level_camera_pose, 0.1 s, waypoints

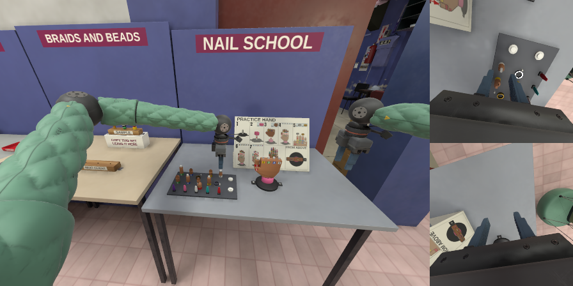R 513 340 520, 0 100 0, -11 0 -99, 53. L 30 433 650, 0 100 0, -9 0 -100, 34. Camera 521, 0 44 90, 100 0 0
R628585380500600500489500401053 L507608413500600500491500400034

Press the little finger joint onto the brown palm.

L507619412
